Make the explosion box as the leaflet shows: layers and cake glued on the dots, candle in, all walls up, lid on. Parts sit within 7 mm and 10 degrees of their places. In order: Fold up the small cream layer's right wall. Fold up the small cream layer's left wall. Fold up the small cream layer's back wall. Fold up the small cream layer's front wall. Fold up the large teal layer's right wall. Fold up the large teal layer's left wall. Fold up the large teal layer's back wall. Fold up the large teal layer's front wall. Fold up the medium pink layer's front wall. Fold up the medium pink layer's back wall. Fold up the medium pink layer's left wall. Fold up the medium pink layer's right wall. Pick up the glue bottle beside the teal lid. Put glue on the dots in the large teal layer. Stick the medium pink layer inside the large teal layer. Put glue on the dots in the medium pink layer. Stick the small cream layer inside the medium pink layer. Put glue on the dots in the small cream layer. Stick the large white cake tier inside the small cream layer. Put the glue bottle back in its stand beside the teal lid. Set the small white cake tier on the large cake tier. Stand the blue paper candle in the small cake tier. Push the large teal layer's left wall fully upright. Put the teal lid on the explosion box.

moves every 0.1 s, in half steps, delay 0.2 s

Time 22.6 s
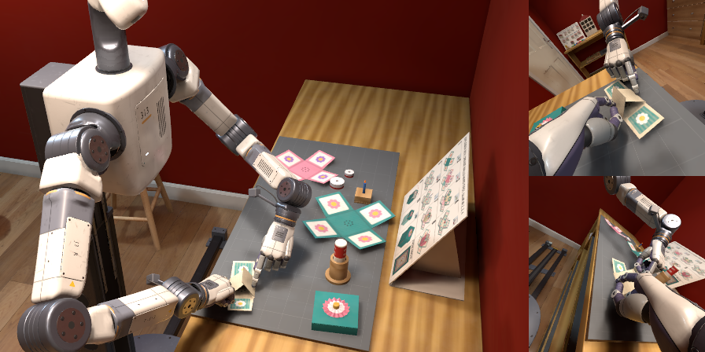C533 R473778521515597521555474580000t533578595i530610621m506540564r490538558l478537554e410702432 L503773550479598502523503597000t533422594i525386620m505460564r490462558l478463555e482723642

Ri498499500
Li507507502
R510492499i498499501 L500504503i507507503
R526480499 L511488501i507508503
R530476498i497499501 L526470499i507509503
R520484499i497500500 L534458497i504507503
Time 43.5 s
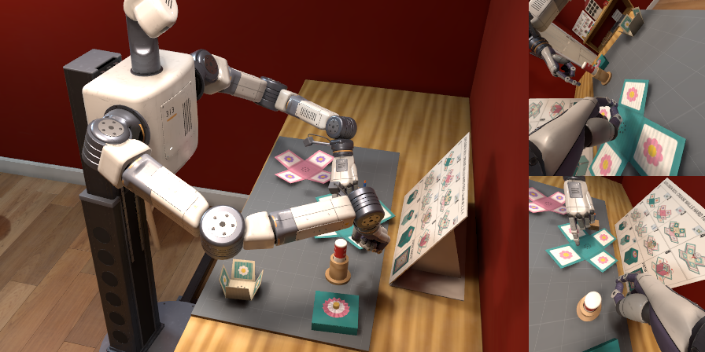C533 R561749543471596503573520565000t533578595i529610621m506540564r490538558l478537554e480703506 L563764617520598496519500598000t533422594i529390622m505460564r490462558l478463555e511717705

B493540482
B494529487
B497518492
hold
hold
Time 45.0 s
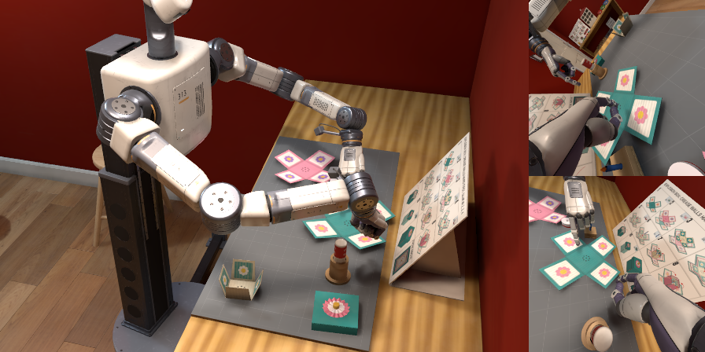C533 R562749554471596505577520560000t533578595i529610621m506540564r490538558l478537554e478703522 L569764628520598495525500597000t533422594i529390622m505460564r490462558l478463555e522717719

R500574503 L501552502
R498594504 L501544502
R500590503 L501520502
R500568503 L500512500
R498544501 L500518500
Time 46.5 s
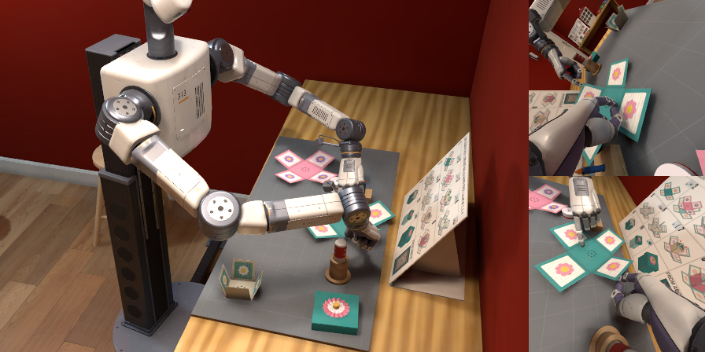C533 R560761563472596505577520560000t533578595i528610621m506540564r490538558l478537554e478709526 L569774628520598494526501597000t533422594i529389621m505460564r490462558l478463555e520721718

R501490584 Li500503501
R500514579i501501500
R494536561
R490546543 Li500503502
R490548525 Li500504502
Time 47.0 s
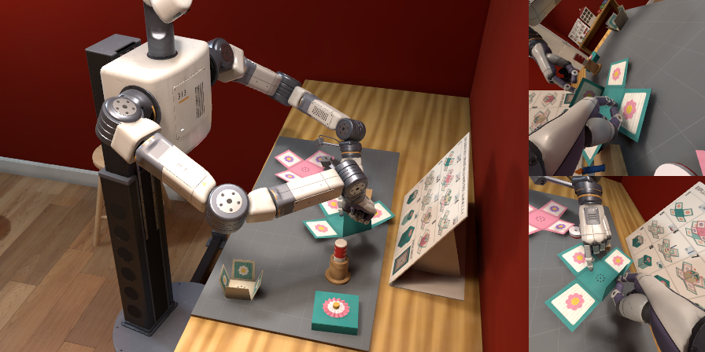C533 R560760583471596505577520560000t533578595i529610621m506540564r490538558l478537554e481711533 L569774628520598494525501597000t533422594i529389621m505460564r490462558l478463555e520721718

R495546510
R502544493
R508538482i500500499 L500504503
R508522485 L495490512
R505510493i499499500 L490474525
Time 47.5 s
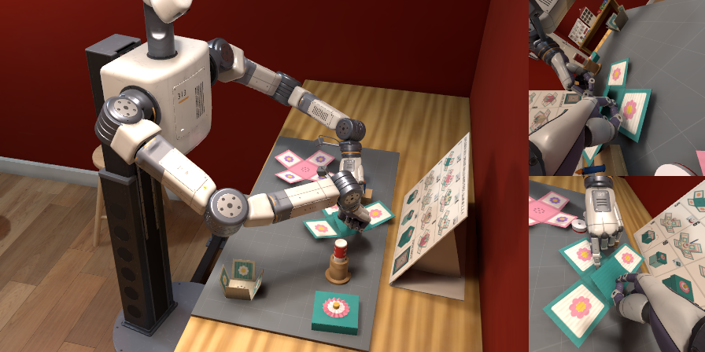C533 R559771585471596505577520560000t533578595i530611621m506540564r490538558l478537554e480716536 L569774628520598494525501597000t533422594i528390621m505460564r490462558l478463555e520721718

L485470537
L481476545i500498499
Ri498499501 L479484550
Ri498499501 L478488551500500500500
R499504498 L479496552
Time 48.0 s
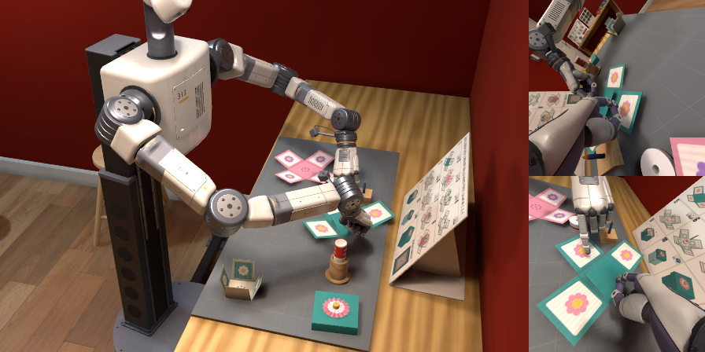C533 R560772584472596505577519561000t533578595i530611621m506540564r490538558l478537554e480716536 L565768638520598495525500597000t533422594i529391622m505460564r490462558l478463555e516714728

Ri497498501 L478502554
L478506554
L479508550
L488524529
L498538507
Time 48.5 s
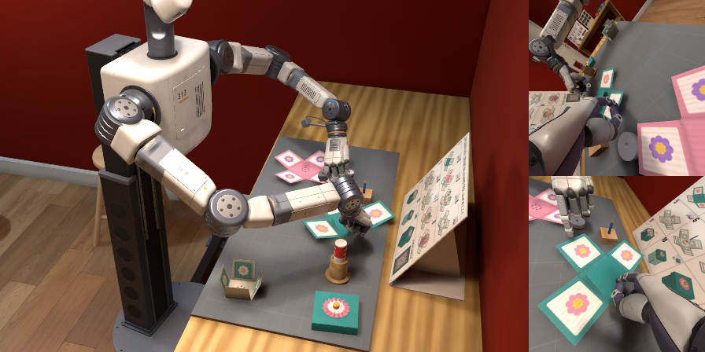C533 R560771584472596506577519561000t533578595i529611621m506540564r490538558l478537554e480716536 L559768651520598495525500597000t533422594i529391621m505460564r490462558l478463555e510703739

L503530492
Ri498497501 L506514489
L505504488
L505496490
L507472486
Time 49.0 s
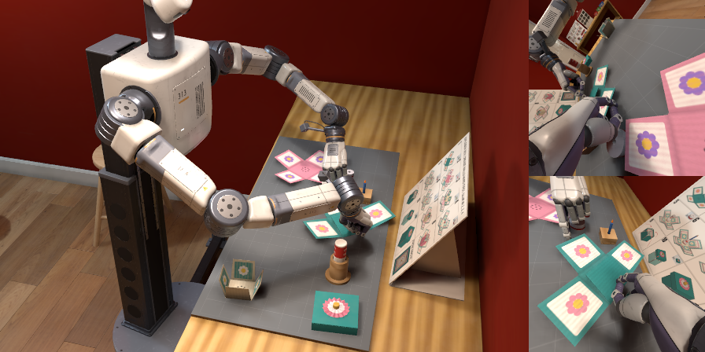C533 R560771584472596506577519561000t533578595i528611621m506540564r490538558l478537554e480716536 L559774651520598495525500597000t533422594i529391621m505460564r490462558l478463555e510707737

Ri499497501 L510448481
L515440466i500499500
L521442450
L527452437
Ri500497501 L532466430
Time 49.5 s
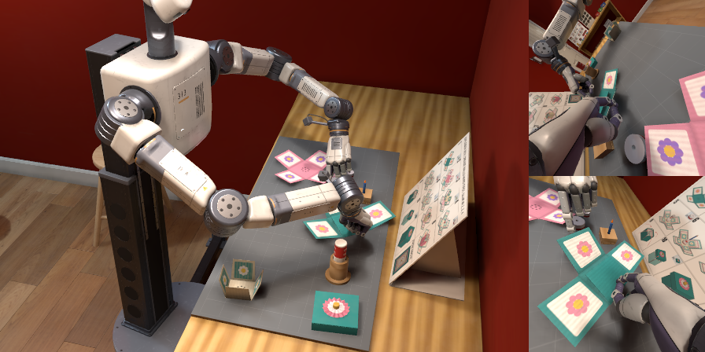C533 R560771584472596506577519560000t533578595i528610621m506540564r490538558l478537554e480716536 L562762644520598495525500597000t533422594i529390622m505460564r490462558l478463555e514708734

L535490425
L532514430
Ri500497500 L524534442i500499499
L515538463
R497506500497500503500 L502506496i500500499
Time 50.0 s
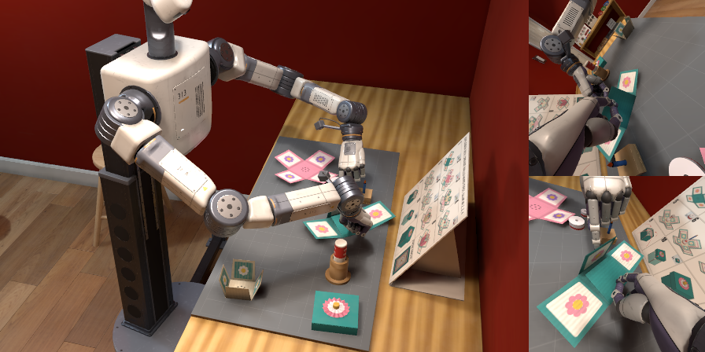C533 R560771584472596506577519560000t533578595i528609621m506540564r490538558l478537554e480716536 L570761626520598495525500597000t533422594i529390621m505460564r490462558l478463555e523718717

R497502500i500496501 L490470528
R499490498 L478464557
R502476493e508482491 L471480567i500500501
R510470475i499497501 L478494551
R517480461i500501500
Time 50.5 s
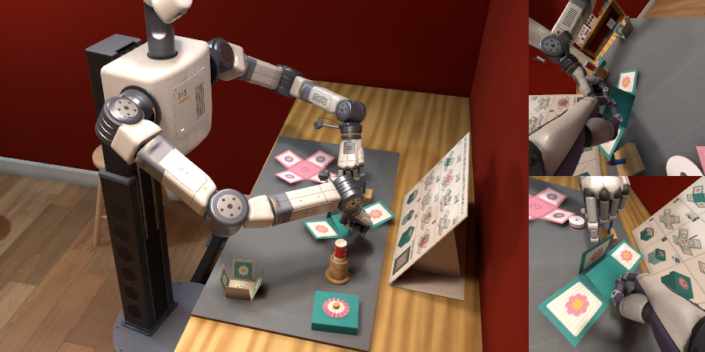C533 R560769584472596505577520560000t533578595i529606622m506540564r490538558l478537554e480715535 L567759634520598495525500597000t533422594i529390621m505460564r490462558l478463555e519713725

R514504467i500502500 L502498496
R507526486i500503500 L509496479
R500530500i500503500 L517504461
R498520504i500501500 L524516448
R500510503i501501500 L524538448
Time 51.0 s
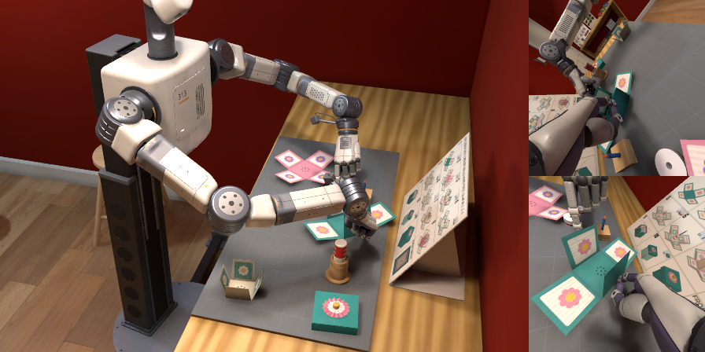C533 R562771578471596505577521560000t533578595i528609622m506540564r490538558l478537554e481714535 L567758633520598495525500597000t533422594i529390622m505460564r490462558l478463555e520714724

L519552457
Ri501501499 L510554475
Ri500501499 L502546490
L497538508i500499499
R500500500 L493532517
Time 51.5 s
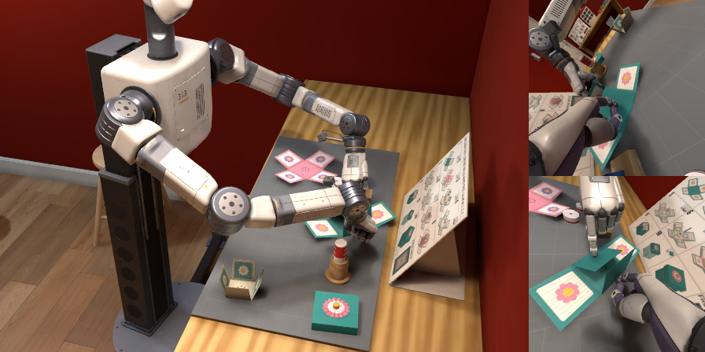C533 R562772578471596504577520560000t533578595i529609621m506540564r490538558l478537554e481714535 L571769624520598495525500597000t533422594i529390622m505460564r490462558l478463555e522722714

L496520514
hold
L498504501i500502501
hold
Li500503501
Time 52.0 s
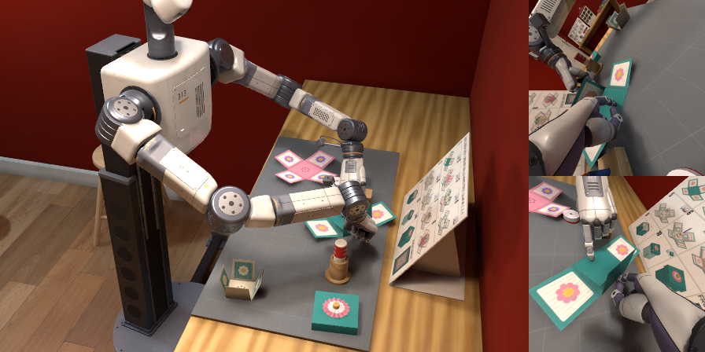C533 R562772578471596504577520560000t533578595i529610621m506540564r490538558l478537554e481714535 L570773626520598494525501597000t533422594i528388620m505460564r490462558l478463555e521723716

Li501504501
Li501504502
Li501504502
Li501504502
R502500499 Li501505502
hold
L505494496i501506502
R500498500 L511478488
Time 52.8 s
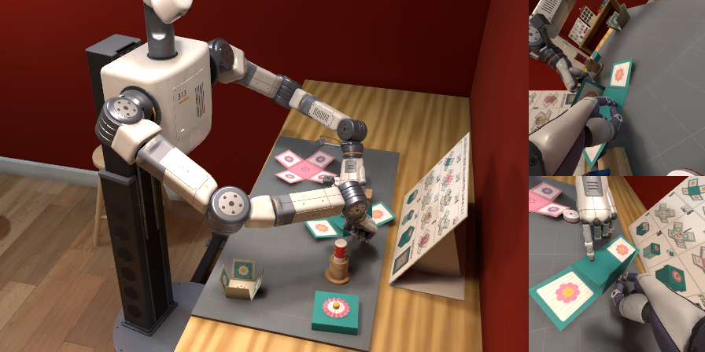C533 R562772578471596504577520560000t533578595i529610621m506540564r490538558l478537554e481714536 L570773626520598494525501597000t533422594i529389621m505460564r490462558l478463555e520723716

R502496499 L511460488e518482493
L503448503
R500480497 L490442528i499497499
R500446494 L481442548i499496499
R502424493 L481444548
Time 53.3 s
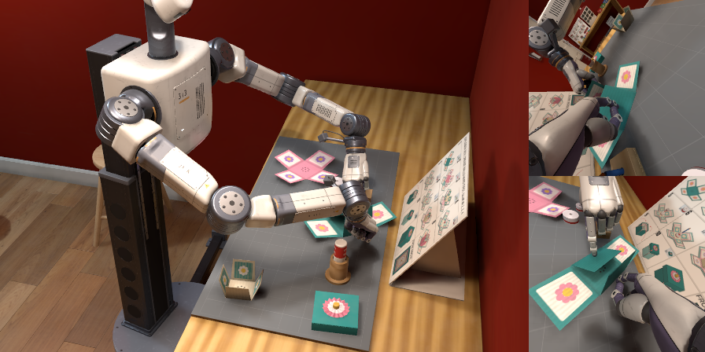C533 R562771578471596504577521560000t533578595i529610621m506540564r490538558l478537554e481713535 L571765625520598495525500597000t533422594i529394623m505460564r490462558l478463555e523718717

R502428496 L488448529
R500442497 L497462508
R503444497 L503480500
R500452506 L502490493
R494462518 L507486483
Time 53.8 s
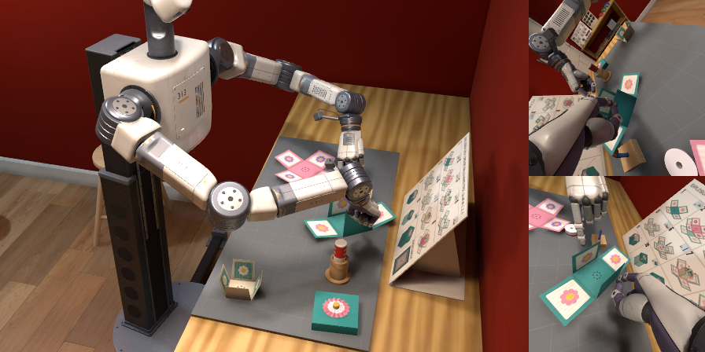C533 R563755577472596504577520560000t533578595i529610621m506540564r490538558l478537554e482707531 L568752633520598495525500597000t533422594i529390622m505460564r490462558l478463555e521711724

R486480533e502492496 L512486468
R481496545 L519494452
R483514541 L517514456
R491534526 L509534474
R502536499 L498536504
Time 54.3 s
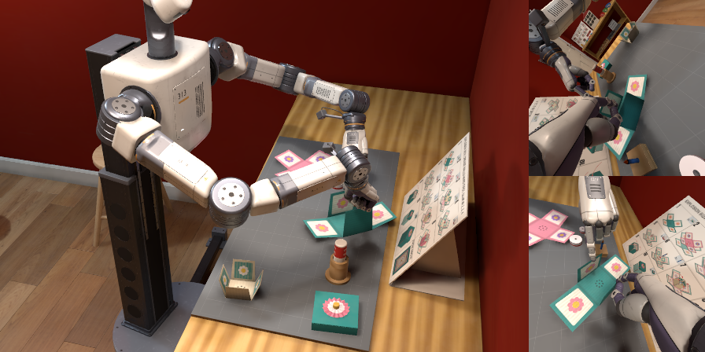C533 R560749584471596504577521560000t533578595i529610621m506540564r490538558l478537554e483706531 L571750626520598495525500597000t533422594i529390622m505460564r490462558l478463555e526715716

R511522470 L488522532
R519508449 L481508551
R524508439 L476508561
R521494450 L479494550
R510464475 L490466525
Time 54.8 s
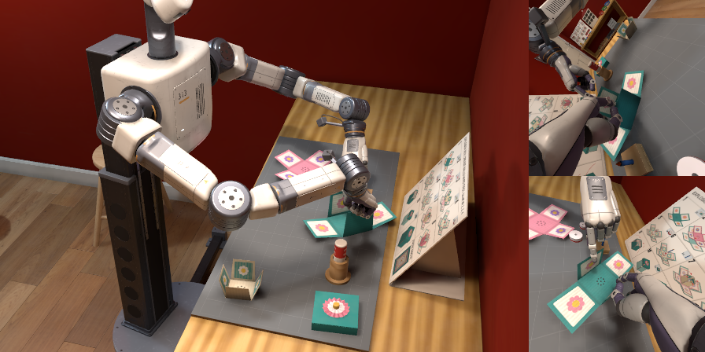C533 R562755579471596504577521560000t533578595i529610621m506540564r490538558l478537554e482707531 L569756631520598495525500597000t533422594i529390622m505460564r490462558l478463555e521713724

R502456496 L498456504
R500474500 L502472499
hold
R500500500
hold
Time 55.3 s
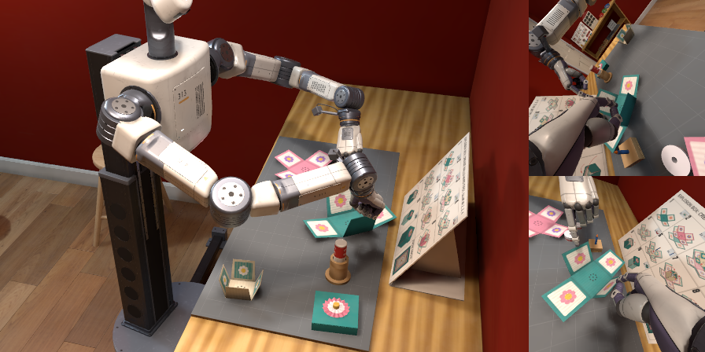C533 R564748574471596504577520560000t533578595i529610621m506540564r490538558l478537554e483704530 L567750636520598495525500597000t533422594i529390622m505460564r490462558l478463555e520710727

R498502501499500498500 L503500500501498502500
R490506506494496490500 L517502501507490508500
R478512514489494481500 L535506501515482514500
R470516521486492475500 L551508504520478520500
R466520525485492473500e466518466 L559508504520478520500
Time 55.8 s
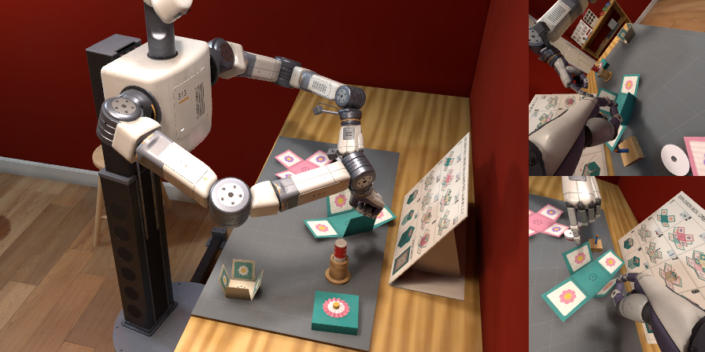C533 R563749575476597501577519561000t533578595i529610621m506540564r490538558l478537554e481706527 L569751636517599499521498598000t533422594i529390622m505460564r490462558l478463555e523711724

R465522527485490473500 L563510506520476520500
R464524529485490473500 L563512506520476520500
R463526527485492473500 L562512507521476519500
R464526526485492473500 L562512507521476519500
R466528525483490475500 L561516506520478517500
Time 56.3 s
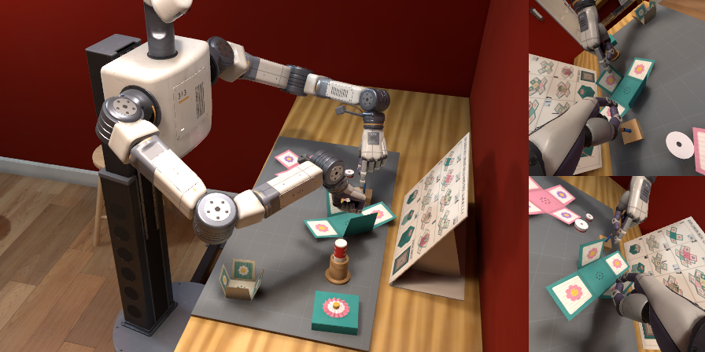C533 R555755581500599486576509565000t533578595i529610621m506540564r490538558l478537554e472711521 L584753638497598518502483598000t533422594i529390622m505460564r490462558l478463555e533711708

R470528523483490475500 L559520504520478517500
R476528518485492473500 L549522505521476519500
R482526513486492475500 L535522504519478518500
R490516506491494484500 L517514501512486511500
hold
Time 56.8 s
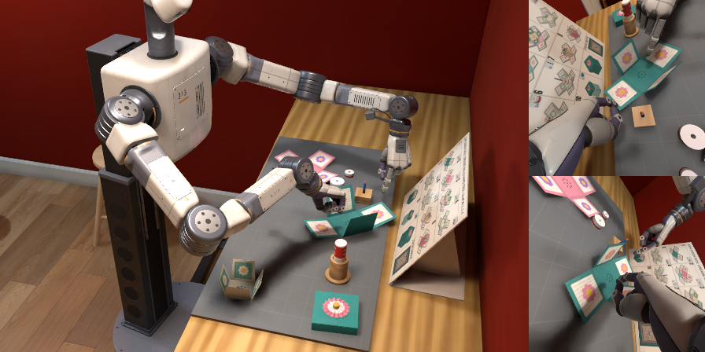C533 R548761586524593473572501570000t533578595i529610621m506540564r490538558l478537554e466718519 L597758640475591532486464592000t533422594i529390622m505460564r490462558l478463555e542707690

hold
R500500500
hold
R502518499 L500516500
R503546497 L500542500
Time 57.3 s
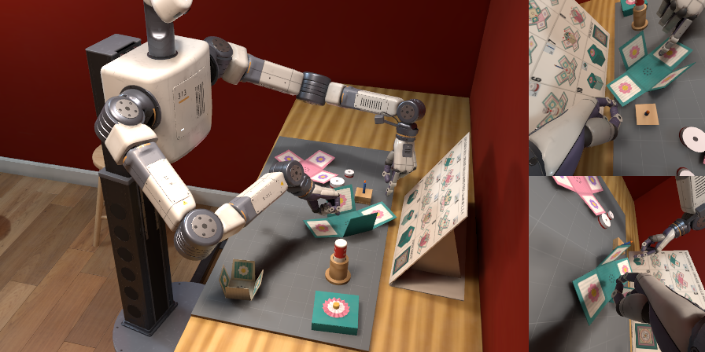C533 R548763587529591471570500571000t533578595i529610621m506540564r490538558l478537554e465719519 L598759641471589534484460590000t533422594i529390622m505460564r490462558l478463555e542707688

R503560500500500503500 L500556500
R501548502 L502548499
R500530503 L499530498
R499514498 L496514498
R499508498i501499501 L492506497i500499499
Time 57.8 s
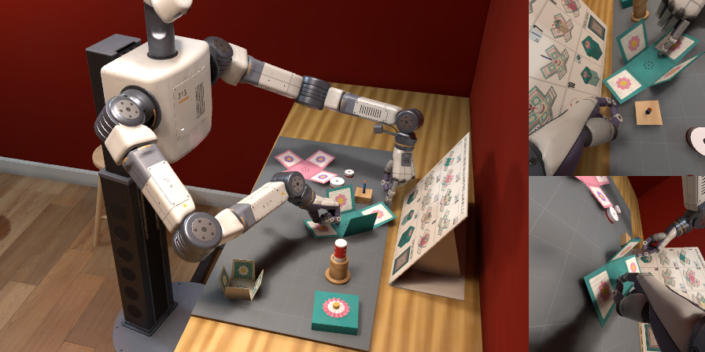C533 R548773586528592471570501571000t533578595i528610621m506540564r490538558l478537554e463723521 L599769640471589534484460590000t533422594i529390622m505460564r490462558l478463555e541710685

L489506496502502499500
L486490496i502499499
Ri502498501 L483464496
L477442483i502500500
L464438468
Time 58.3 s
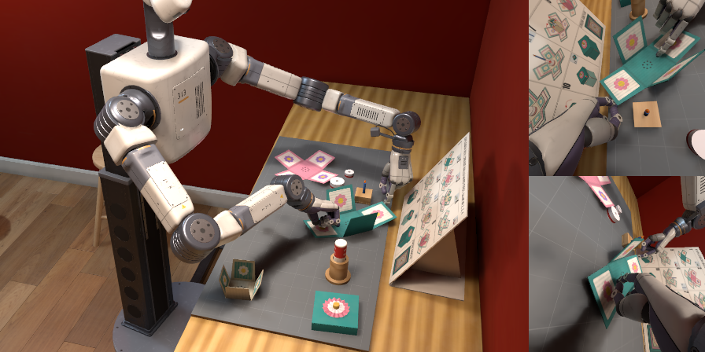C533 R548773587529592472570499571000t533578595i528610621m506540564r490538558l478537554e463724521 L596767640472590534484460590000t533422594i528390621m505460564r490462558l478463555e540711689

Ri502499500 L452448454e500492516
Re506496500 L443458444
Ri503498500 L442478442i501499500
L442504442500500503500
L449526454
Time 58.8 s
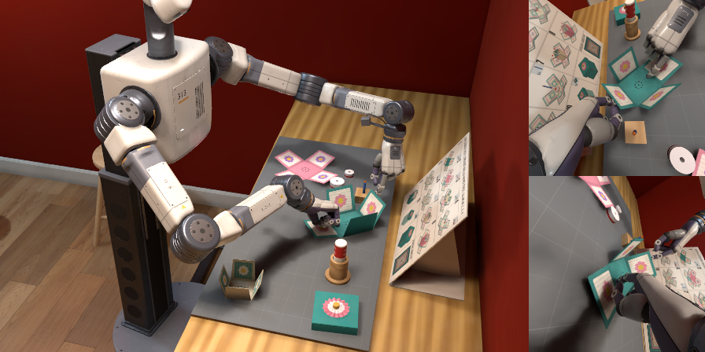C533 R548773587529592473570499571000t533578595i528610621m506540564r490538558l478537554e463723521 L585754629472590535484460590000t533422594i529391621m505460564r490462558l478463555e540710692

L458542470
L468548485
L481548493
Ri503497501 L499544498
L514542504i499500500
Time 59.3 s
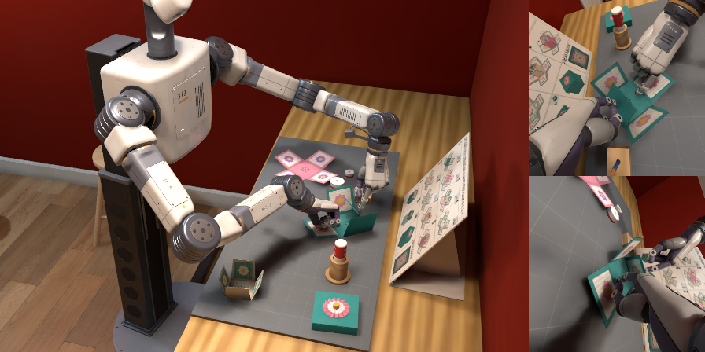C533 R548773587529592472570499571000t533578595i529610621m506540564r490538558l478537554e463723521 L573762621471589535484460590000t533422594i530390621m505460564r490462558l478463555e537716691

R493498498i503497502 L519532507
R481482493
R470472487 L505512506i497499499
R463474482i499500500
R456482480i498502499
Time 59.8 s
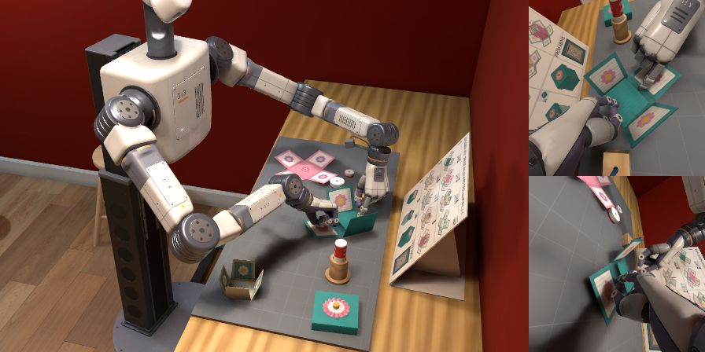C533 R545771586529592472570500571000t533578595i531608622m506540564r490538558l478537554e461722518 L575768621471590533485462591000t533422594i532390621m505460564r490462558l478463555e536718690

R450486479i498502499 Li496500501
R450490479 L500510503i495500501
R448498479
R448506479 Li494500500
R448508479 Li494500500
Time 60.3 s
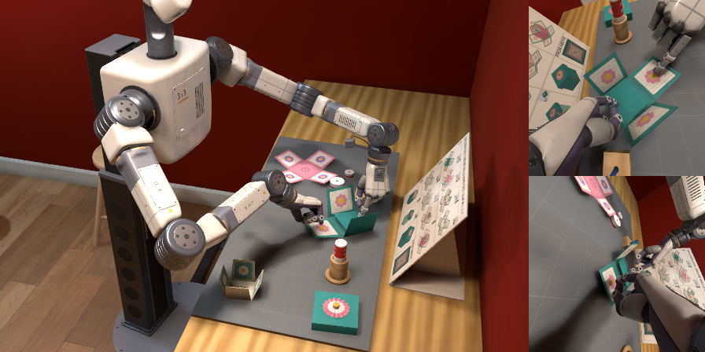C533 R533767581529591471570500571000t533578595i529610622m506540564r490538558l478537554e451721511 L576768621471590532485462591000t533422594i531390621m505460564r490462558l478463555e536718690

R461516483 Li494500500
R485532492e482504494 Li494500500
R506536500
R515524505
R515508505
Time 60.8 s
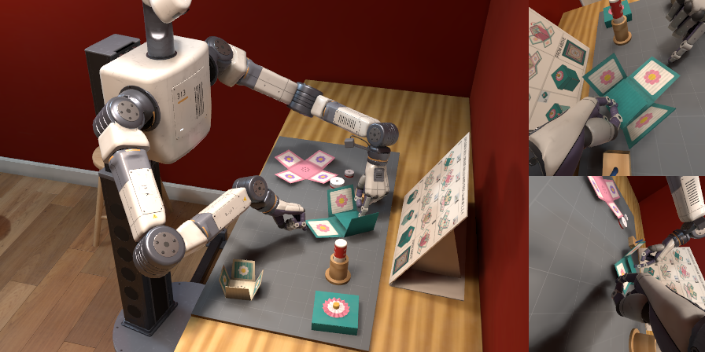C533 R523771577528592471570500571000t533578595i529610622m506540564r490538558l478537554e444722508 L575768621471590532485462591000t533422594i528390621m505460564r490462558l478463555e536718690

R514502504 Li496500501
R514486504
R518462506
R528444510 Li497500500
R544440517 Li498499499
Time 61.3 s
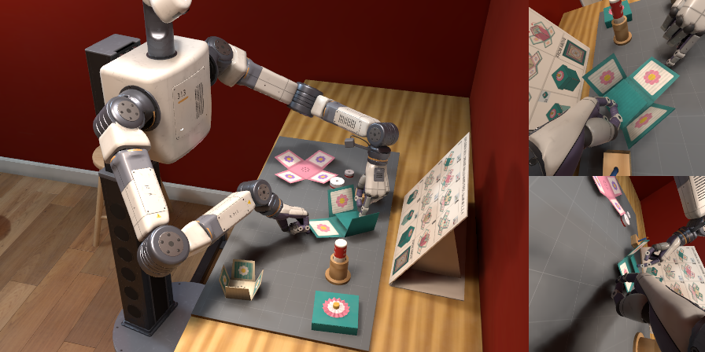C533 R526771578528592471570501571000t533578595i529610622m506540564r490538558l478537554e448722509 L576768621472590532485463591000t533422594i527390622m505460564r490462558l478463555e536718690

R559448523i499501499
R570458526 Li498500500
R576478527i499502499 Li499500500
R576502527 Li499501501
R566526525
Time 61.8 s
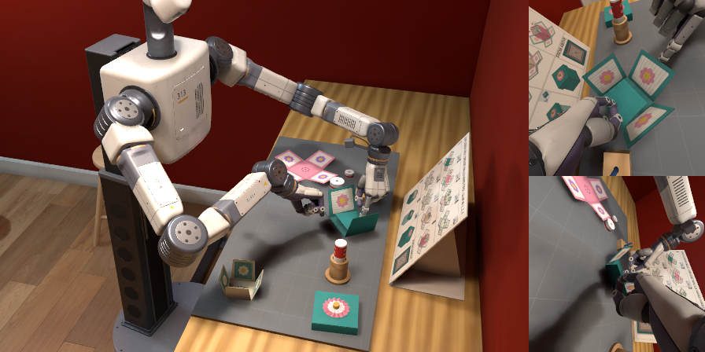C533 R540758583528592471570501571000t533578595i529609621m506540564r490538558l478537554e462717515 L576768621472590532484463591000t533422594i527389621m505460564r490462558l478463555e536718690

R551540519
R522528507
R490488495e495490485 Li499500500
R460464482 L500504503
R437470473i501500500 L501490504
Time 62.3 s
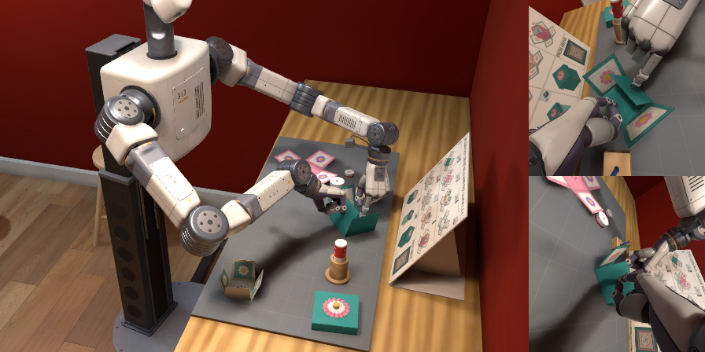C533 R551763588528592471570501571000t533578595i528610621m506540564r490538558l478537554e468718521 L576768621472590532484463591000t533422594i528390622m505460564r490462558l478463555e536718690

R438488474 L515480508i499502500
R464498486 L534474515i500502500
R493500498 L537490515i501501500
R512496505 L523516509
R529500512 L507530502i501499500
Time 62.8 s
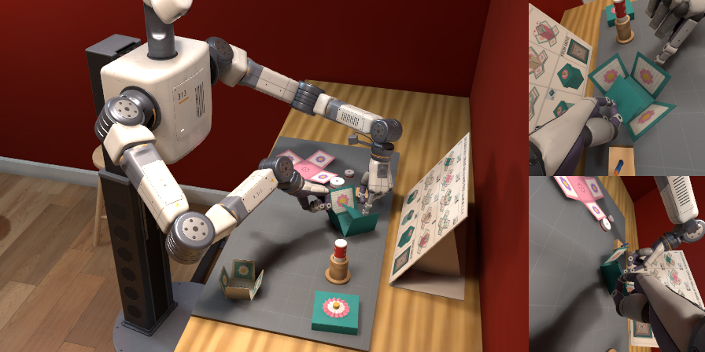C533 R539758583529591472570500571000t533578595i529610621m506540564r490538558l478537554e460717513 L580764623471590534484460590000t533422594i527391621m505460564r490462558l478463555e538715689

R548508519 L499526498
R552528521 L497514500
R548546519
R533556514 L498504501i501500500
R519552507
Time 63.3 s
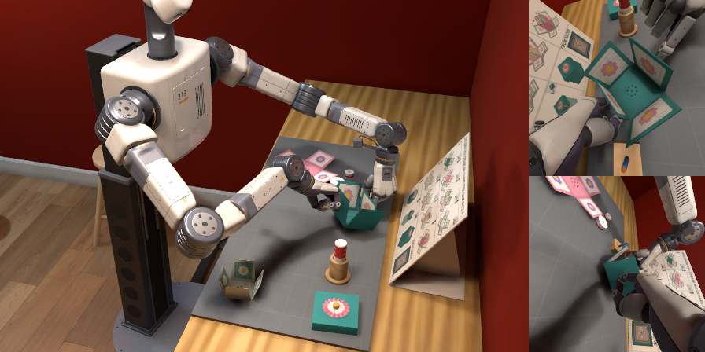C533 R549761587528592471570501571000t533578595i529610621m506540564r490538558l478537554e467718521 L582769624471590534484460590000t533422594i528390621m505460564r490462558l478463555e538716688

R503542500i499501500 L500504500
R486538493
R483528493
R490516495
Ri501497501 L501504502
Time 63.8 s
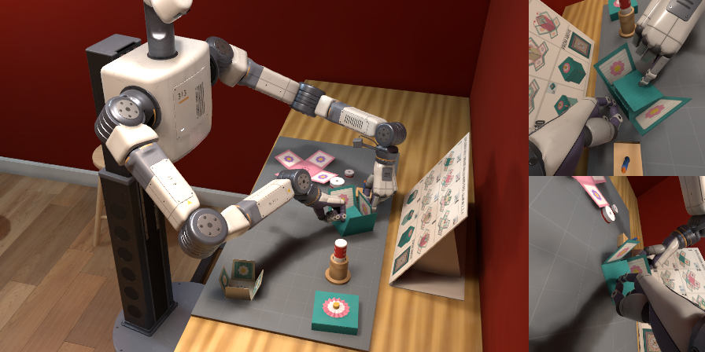C533 R551772588528592471570501571000t533578595i528611621m506540564r490538558l478537554e465723523 L582769624471590534484461591000t533422594i529390622m505460564r490462558l478463555e538716688

Ri502496501
Li501499499
Ri503495502 L498504501
hold
Ri503494502
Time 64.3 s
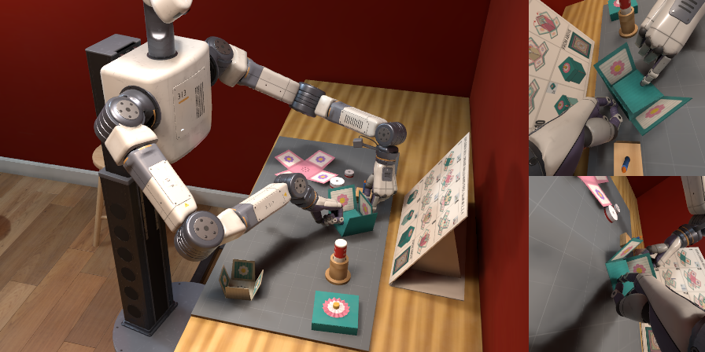C533 R550773587529592472570499571000t533578595i527613620m506540564r490538558l478537554e465723522 L582769624472590534484461591000t533422594i529390621m505460564r490462558l478463555e538716688

Li500501500
Ri503493502
Li500501501
hold
Ri502494502 Li499502501
R500504500 Li500500501
R510490505i502495502 L502502499
R517472507 L505500496
R508452503e519472494 L505500496i500501500
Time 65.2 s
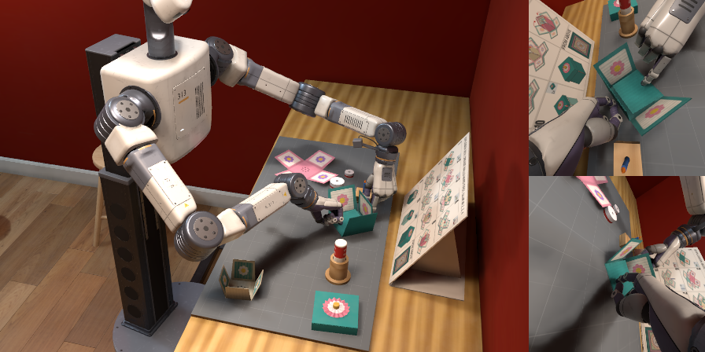C533 R550772588529592472570499571000t533578595i529609621m506540564r490538558l478537554e465723523 L582769624472590534484461591000t533422594i529391622m505460564r490462558l478463555e538716688

R488442495e506470479 L504494499i499501500
R463440487i499503499e488476465 L506464500
R449442484i498504499e477480462 L506432500i500498499
R460446487i498504499e485478471 L504424502
R481452493 L503434503
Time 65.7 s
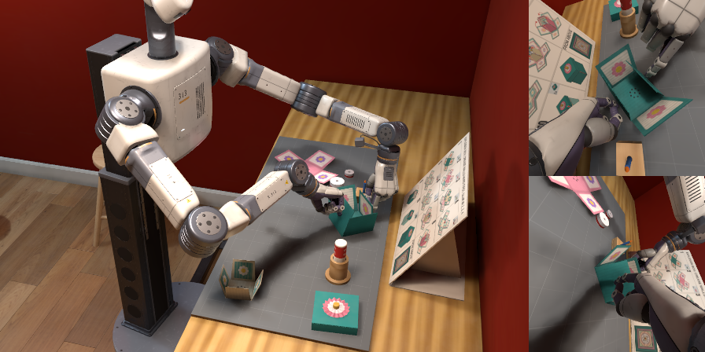C533 R547760587528592472570500571000t533578595i530606623m506540564r490538558l478537554e465717517 L583764623471589534484460590000t533422594i528393623m505460564r490462558l478463555e539714687

R496472498 L503444500
R503488500 L502446499
R514490504 L489456496
R525482507 L475470493
R542488514 L458490489
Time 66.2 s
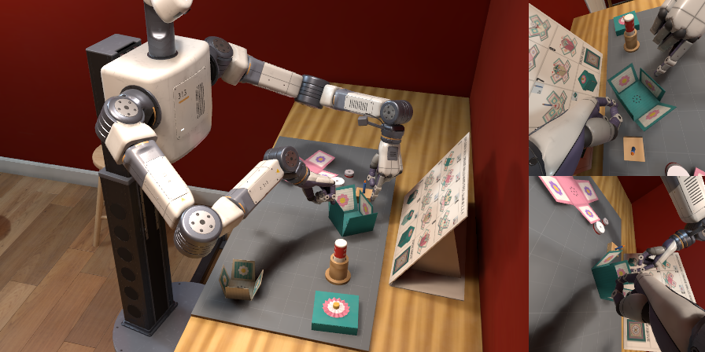C533 R544751586528592471570501571000t533578595i529609622m506540564r490538558l478537554e466714516 L583748623471590534484460590000t533422594i529390622m505460564r490462558l478463555e542708688

R550502518 L450504485
R536526514 L464526489
R511540504 L489538496
R481532493 L520530504
R457514484 L542514511
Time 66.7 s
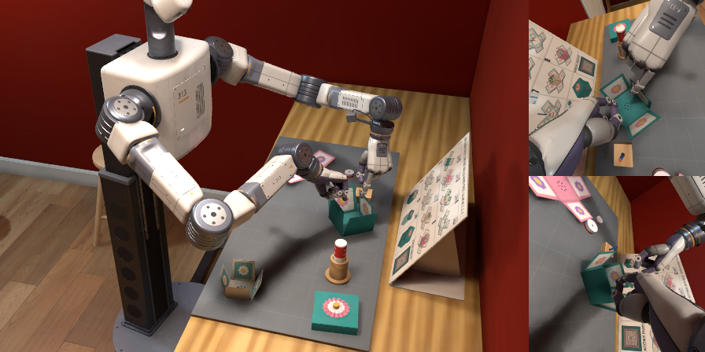C533 R553752589528592471570501571000t533578595i529609622m506540564r490538558l478537554e471714521 L574749621471589535484460590000t533422594i529390622m505460564r490462558l478463555e539712691

R442506482 L557506517
R440504480 L560504520
R461480486 L540480513
R488456495 L514456504
R500462500 L500462500
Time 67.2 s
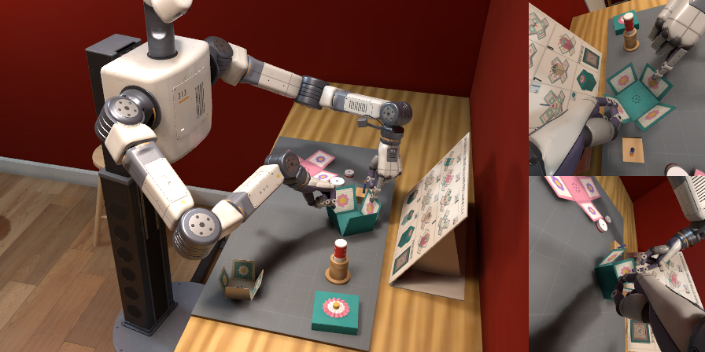C533 R541756585528592471570500571000t533578595i529609622m506540564r490538558l478537554e462716514 L586752624471589534484460590000t533422594i529390622m505460564r490462558l478463555e542709686

R500484503 L498484501
hold
hold
hold
hold
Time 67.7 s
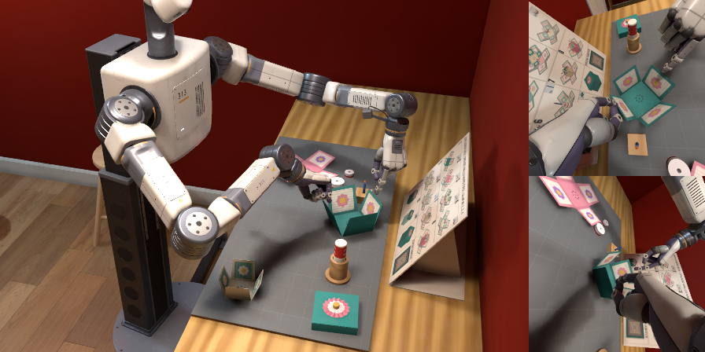C533 R541749585528592471570501571000t533578595i529609622m506540564r490538558l478537554e464714514 L586746624471589534484460590000t533422594i529390622m505460564r490462558l478463555e542707686

R503498497505492509500 L476486515491508492500e490502546
R506496498510484518500 L450472530481516487500
R507492496513482521500e509472489 L424470547476520484500
R507490499513482521500e513472494 L408476556476522484500
R509492498514482522500e514476498 L399486561477522486500
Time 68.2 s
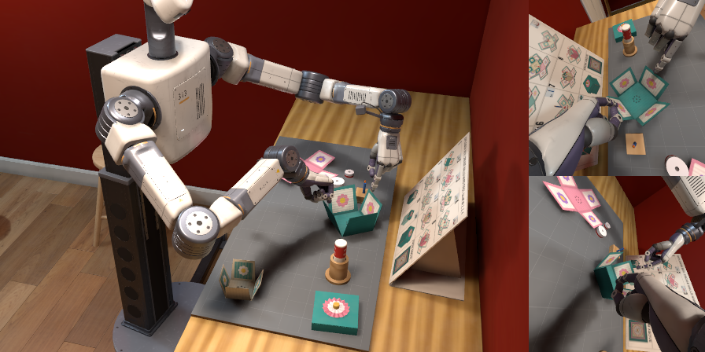C533 R541749584523595477565503576000t533578595i529609622m506540564r490538558l478537554e465711513 L580742628479594529489469594000t533422594i529390622m505460564r490462558l478463555e538709701

R511494498514482522500 L398496559477522486500
R511496498514482522500 L399508558477522486500
R510498499513480521500 L401520560477520486500
R509500498513480521500 L407536557477520486500
R509504498514482522500 L413554552477522486500
